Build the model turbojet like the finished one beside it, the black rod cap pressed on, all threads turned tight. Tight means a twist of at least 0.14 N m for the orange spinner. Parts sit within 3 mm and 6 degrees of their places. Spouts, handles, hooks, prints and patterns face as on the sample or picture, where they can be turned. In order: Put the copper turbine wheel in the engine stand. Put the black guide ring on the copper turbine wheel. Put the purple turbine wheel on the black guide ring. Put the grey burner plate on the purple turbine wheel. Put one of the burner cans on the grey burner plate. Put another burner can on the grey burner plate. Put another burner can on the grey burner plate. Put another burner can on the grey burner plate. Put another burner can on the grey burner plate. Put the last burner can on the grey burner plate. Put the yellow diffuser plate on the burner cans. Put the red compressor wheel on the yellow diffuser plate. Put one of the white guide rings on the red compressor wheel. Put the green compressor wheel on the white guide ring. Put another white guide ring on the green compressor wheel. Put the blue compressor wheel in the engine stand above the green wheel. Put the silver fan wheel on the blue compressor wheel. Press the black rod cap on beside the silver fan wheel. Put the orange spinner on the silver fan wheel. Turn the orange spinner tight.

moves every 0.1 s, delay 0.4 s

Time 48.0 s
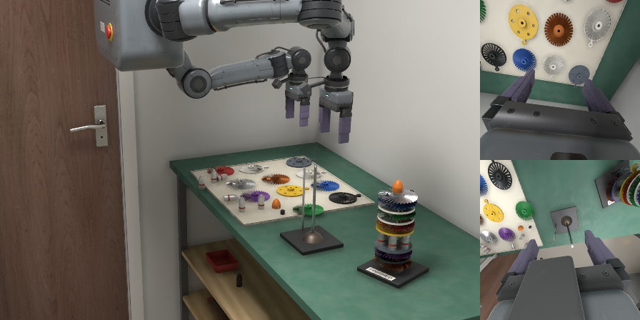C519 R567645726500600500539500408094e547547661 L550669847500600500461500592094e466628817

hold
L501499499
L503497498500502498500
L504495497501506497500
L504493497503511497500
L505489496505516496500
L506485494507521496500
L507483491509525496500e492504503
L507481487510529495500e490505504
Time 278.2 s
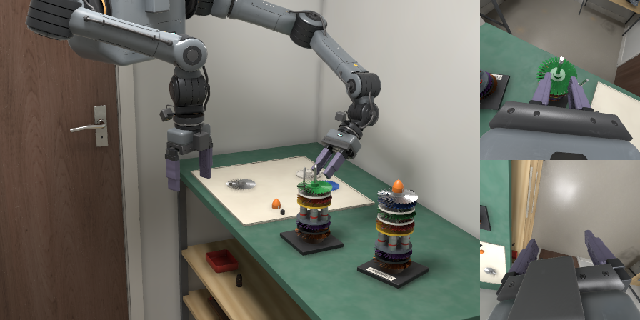C519 R475645637500600500437500422094e409548623 L559668720443564449434500575034e554582806

L501515549500490500500
L501515549500490500500
L501515550500490500500
L501515550500490500500
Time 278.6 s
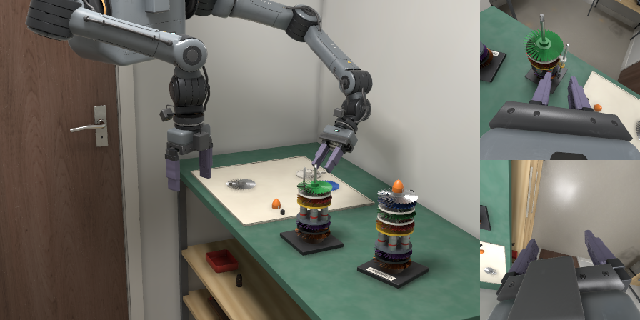C519 R475645637500600500437500422094e409548623 L560673741450564442424500565034e550582828

L502515549500490500500
L502515549500490500500
L501515550500490500500
L501516550500490500500
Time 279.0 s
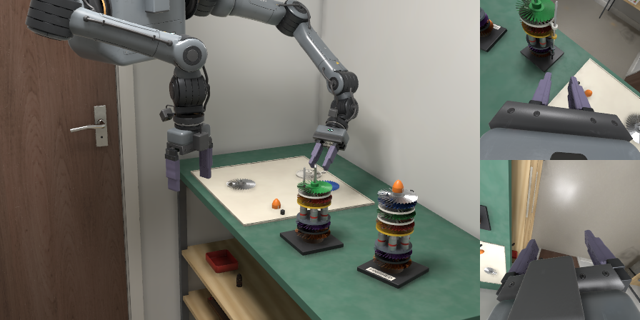C519 R475645637500600500437500422094e409548623 L561680763460565435415500553034e543581845

L502515549499490500500
L502515550499490500500
L501515550500490500500
L501516550500490500500
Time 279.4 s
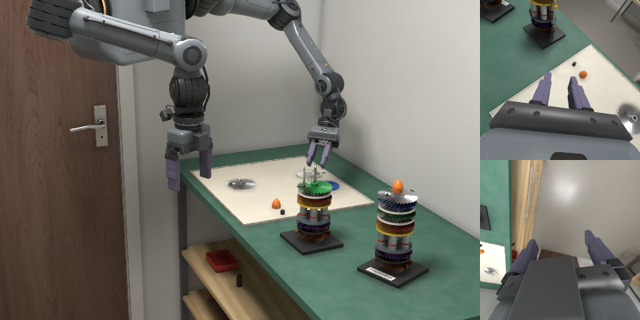C519 R475645637500600500437500422094e409548623 L561687786471565430408500539034e536578856

L502516549500490500500
L502516549500490500500
L501515549500490500500
L501515548500490499500
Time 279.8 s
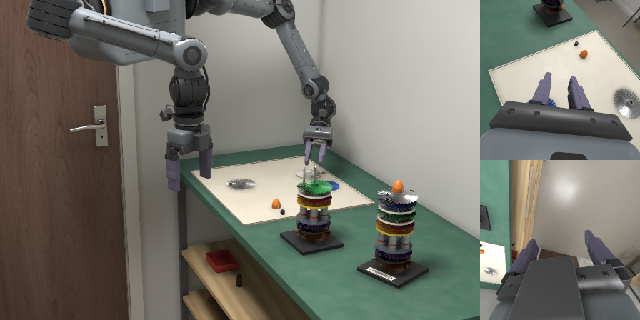C519 R475645637500600500437500422094e409548623 L562693808481564426403500524034e531578861

L501516544500491499500
L500517530500493500500
L500516514
L501510504
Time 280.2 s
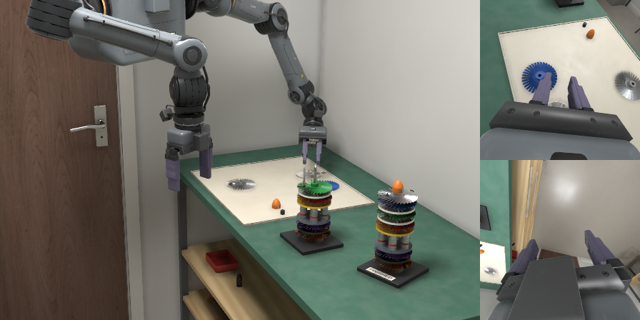C519 R475645637500600500437500422094e409548623 L562700830492564424400500510034e526586863

hold
hold
hold
L501505499
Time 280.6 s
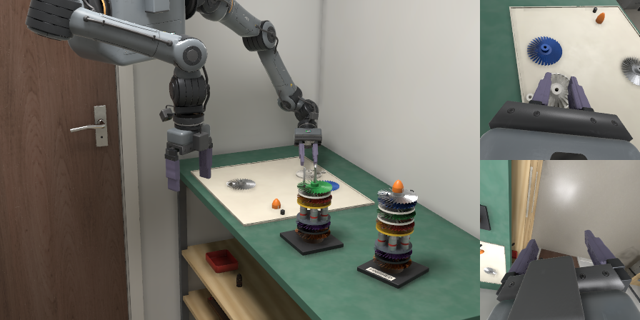C519 R475645637500600500437500422094e409548623 L562707844500564423400500500034e517600861

L501511500
L500513499500499500500
L500512499
L501507500
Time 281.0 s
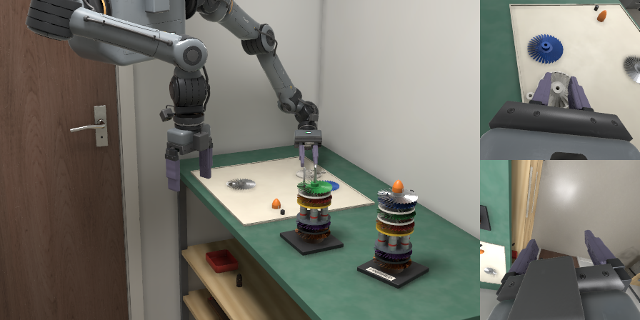C519 R475645637500600500437500422094e409548623 L562708844500564423400500500034e517601861

hold
hold
L500500500500500500466
L500500500
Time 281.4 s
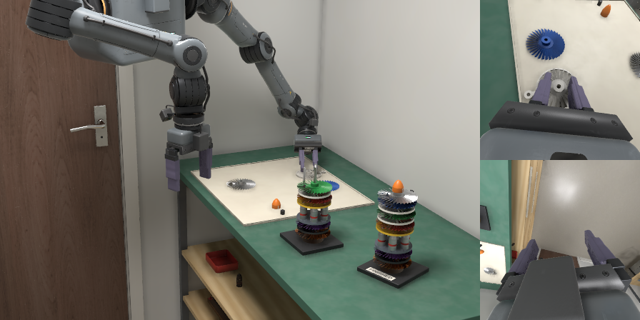C519 R475645637500600500437500422094e409548623 L562713844501564423400500499034e515609856

hold
hold
hold
hold
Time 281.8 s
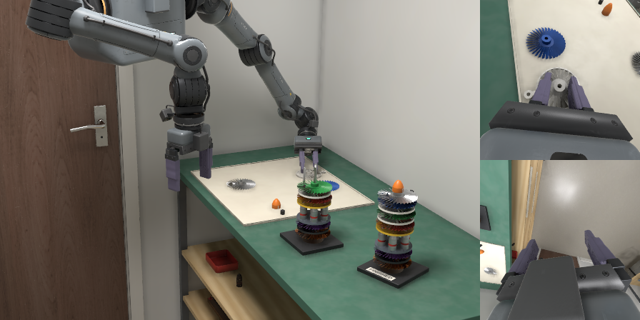C519 R475645637500600500437500422094e409548623 L563713844501564423400500499034e515610855

L500499500
L500493498
L501487493500498500500
L505484480500494500500
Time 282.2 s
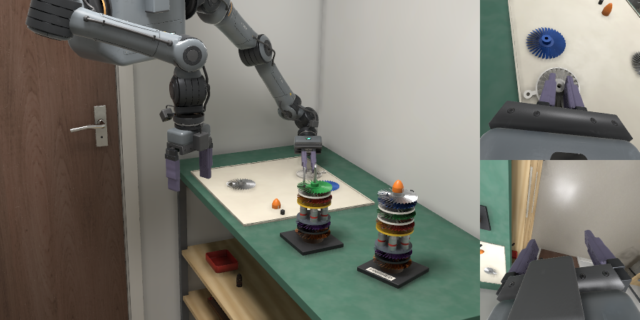C519 R475645637500600500437500422094e409548623 L563713844501564423400500499019e515610855

L506484464500490500500
L507483454500488500500
L506482451499487500500
L506483449499486500500
